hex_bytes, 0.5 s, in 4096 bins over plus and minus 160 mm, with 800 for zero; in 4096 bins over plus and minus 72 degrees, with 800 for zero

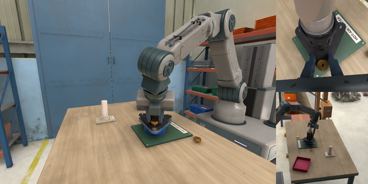R 60 187 433, 7 86 51, 99 0 -15, 29. Camera 270, 0 20 98, 100 0 0

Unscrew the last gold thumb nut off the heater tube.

74378C7947FF800802BBB
